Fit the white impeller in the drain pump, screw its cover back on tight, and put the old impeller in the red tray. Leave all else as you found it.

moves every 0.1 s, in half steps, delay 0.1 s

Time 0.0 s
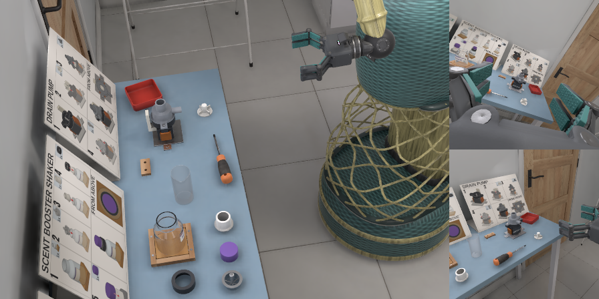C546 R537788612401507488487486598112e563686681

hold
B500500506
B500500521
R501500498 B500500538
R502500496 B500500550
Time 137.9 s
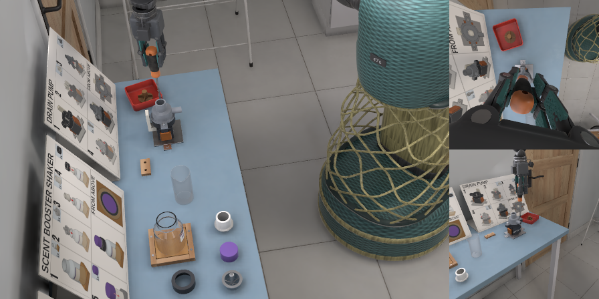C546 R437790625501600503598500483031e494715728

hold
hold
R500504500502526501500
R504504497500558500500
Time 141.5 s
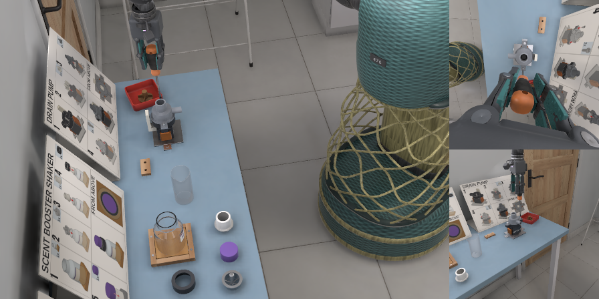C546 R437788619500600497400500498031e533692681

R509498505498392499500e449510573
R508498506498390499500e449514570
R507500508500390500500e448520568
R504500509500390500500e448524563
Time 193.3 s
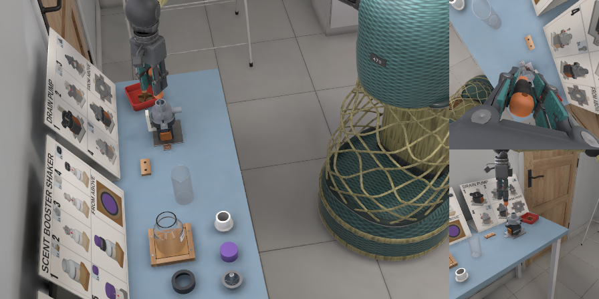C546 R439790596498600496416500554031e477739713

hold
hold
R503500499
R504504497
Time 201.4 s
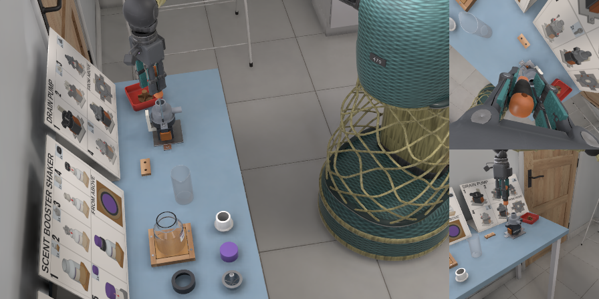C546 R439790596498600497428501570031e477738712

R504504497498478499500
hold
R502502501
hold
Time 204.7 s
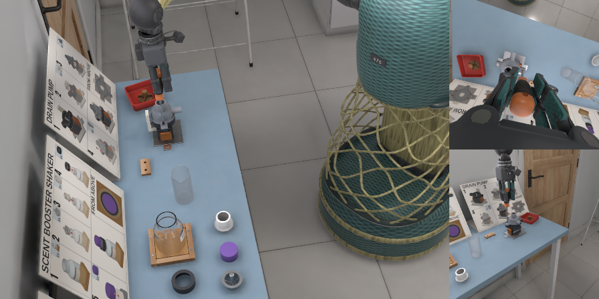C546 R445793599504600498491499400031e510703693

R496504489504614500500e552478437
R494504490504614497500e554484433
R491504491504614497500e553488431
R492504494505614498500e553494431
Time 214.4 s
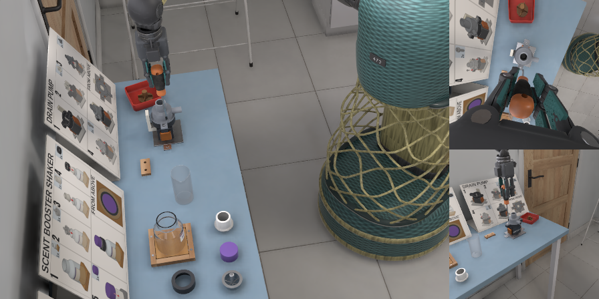C546 R444787600499600507599500513031e494716705

R607554435558492509500e558496337
R606582437560494510500e561518327
R595594445555494510500e557538334
R583594455547494508500e551548355
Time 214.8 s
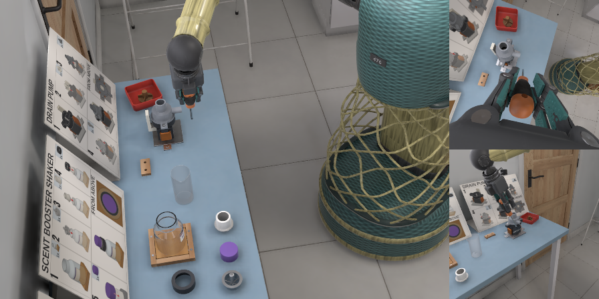C546 R466797588492588546598500518031e505716672

R565580468535496506500e536546393
R539560484521498504500e520536434
R518548491510498503500e506528462
R506542496
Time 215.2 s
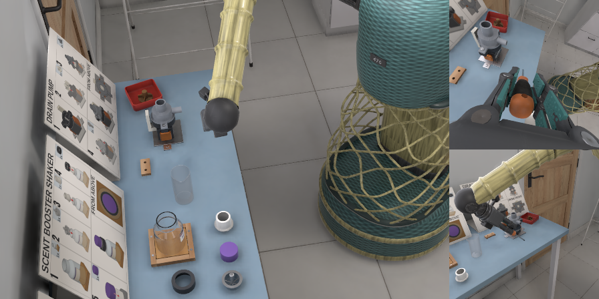C546 R480815580486572568598500521031e513725648

R505536491
R506532483
R506536476
R506546471
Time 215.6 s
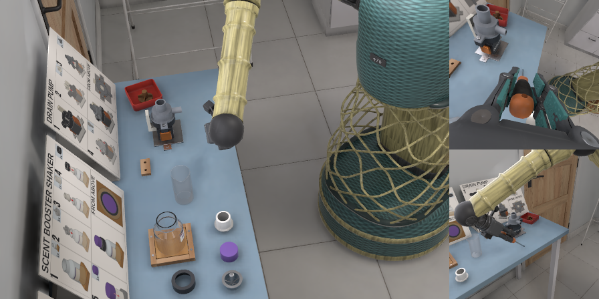C546 R481823578485571569598500521031e513730643

R506556471
R505558473e495544470
R505556478e492542476
R504554484e495536479
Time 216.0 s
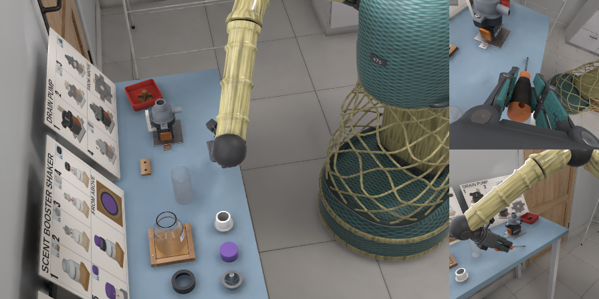C546 R482834571485570570598500521031e513739636

R503544490e495528484
R502534496
R501522498
R500514500
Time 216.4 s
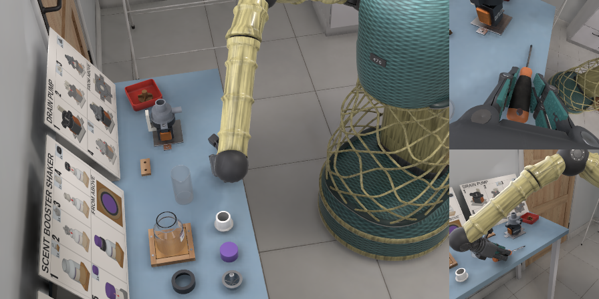C546 R483844569485570570598500521031e512746632

R500508500
hold
hold
hold
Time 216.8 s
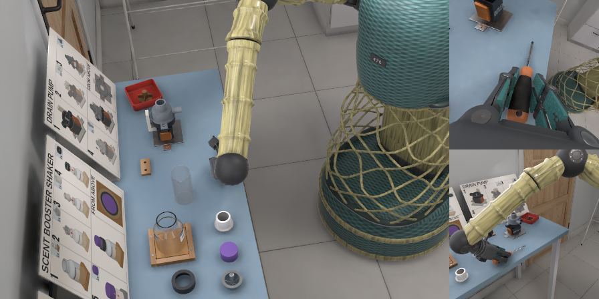C546 R483846569485570569598500521031e512747631

hold
hold
R499502502
hold
hold
R500500500500500500519
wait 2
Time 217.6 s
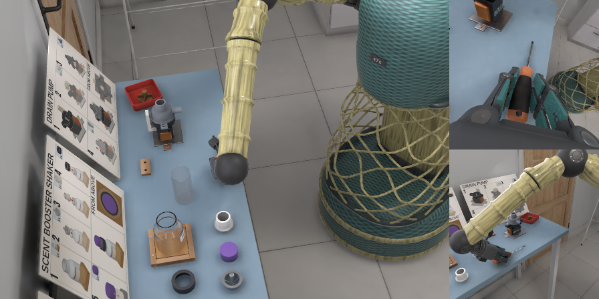C546 R483846569485570569598500521037e512747631

R500500500
hold
hold
R504476484
R507450468500500500510
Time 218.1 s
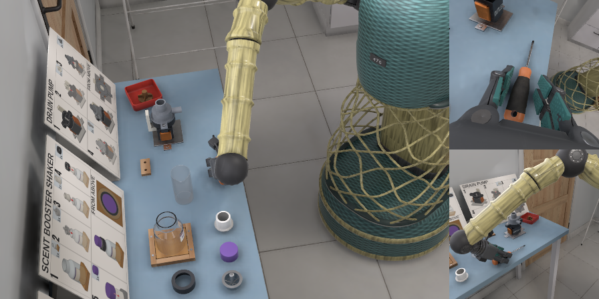C546 R482846569485570569598500521050e512747631

R510428462
R507418468e521482495
R504404479e521468504
R501398489e539452502
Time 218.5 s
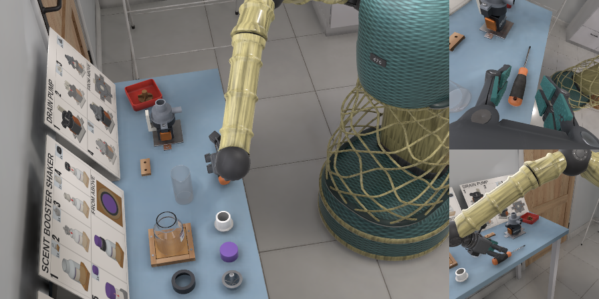C546 R484832562485571569598500521060e516744629

R502410496e540454500
R504436497
R498470499
hold
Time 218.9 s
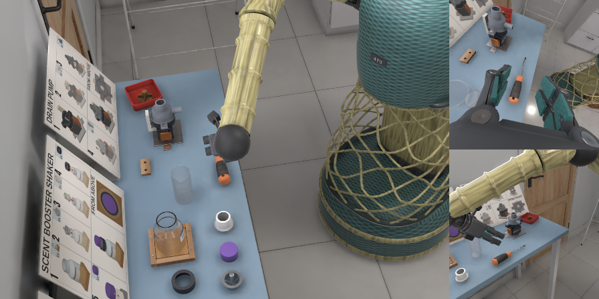C546 R485813560485571569598500521060e523735630

hold
hold
hold
hold
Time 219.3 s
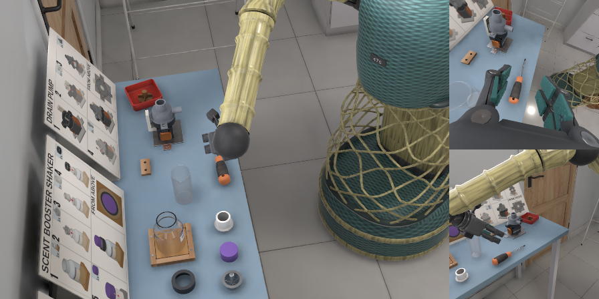C546 R484813560485570569598500521060e523734630

hold
hold
hold
hold
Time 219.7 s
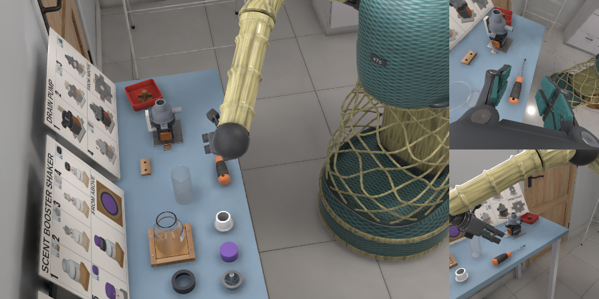C546 R484813560485570569598500521060e523734630

hold
hold
hold
hold
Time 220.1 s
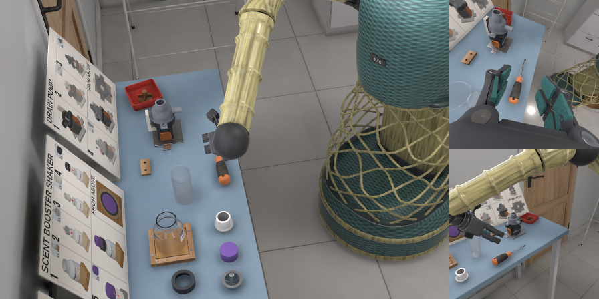C546 R484813560485570569598500521060e523734630

done
